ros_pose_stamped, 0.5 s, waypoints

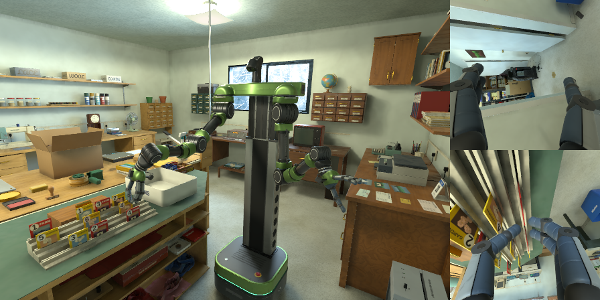R 837 -192 120, 37 9 -93, -2 100 9, 13, tips 0 -15 145, 12 14 146, -12 14 147. L 369 638 195, 55 78 -31, -18 -25 -95, 126, tips 0 75 145, 12 -74 147, -12 -74 147. Base. Camera 1413 748 587, -79 -57 -22, -58 81 1
right_pose: {position: {x: 0.8367, y: -0.1916, z: 0.1201}, orientation: {x: -0.002, y: 0.981, z: 0.044, w: 0.188}}
right_gripper: {position: 0.0127}
right_thumb: {thumb_x: 0.0000, thumb_y: -0.0154, thumb_z: 0.1450}
right_index: {index_x: 0.0115, index_y: 0.0144, index_z: 0.1462}
right_middle: {middle_x: -0.0115, middle_y: 0.0144, middle_z: 0.1467}
left_pose: {position: {x: 0.3692, y: 0.6381, z: 0.1951}, orientation: {x: -0.772, y: 0.243, z: -0.177, w: 0.560}}
left_gripper: {position: 0.1261}
left_thumb: {thumb_x: 0.0000, thumb_y: 0.0752, thumb_z: 0.1454}
left_index: {index_x: 0.0115, index_y: -0.0741, index_z: 0.1465}
left_middle: {middle_x: -0.0115, middle_y: -0.0741, middle_z: 0.1465}
base: {forward: 0.0000, left: 0.0000, turn_left: 0.000}

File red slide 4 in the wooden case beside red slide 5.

right_pose: {position: {x: 0.8364, y: -0.1927, z: 0.0972}, orientation: {x: -0.007, y: 0.981, z: 0.046, w: 0.190}}
right_thumb: {thumb_x: 0.0000, thumb_y: -0.0147, thumb_z: 0.1450}
right_index: {index_x: 0.0115, index_y: 0.0145, index_z: 0.1462}
right_middle: {middle_x: -0.0115, middle_y: 0.0147, middle_z: 0.1468}
left_pose: {position: {x: 0.3689, y: 0.6374, z: 0.1956}, orientation: {x: -0.772, y: 0.244, z: -0.176, w: 0.560}}
